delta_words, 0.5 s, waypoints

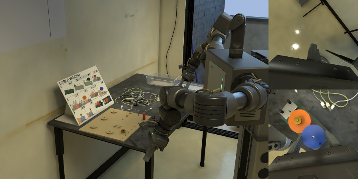R 351 815 2277, -40 91 -13, -31 0 95, 78. L 52 722 1178, -42 91 -5, -12 0 99, 0. Base. Camera 925, 0 34 94, 100 0 0

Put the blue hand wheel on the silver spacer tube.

R down 17 close 9 L right 0 B500500500
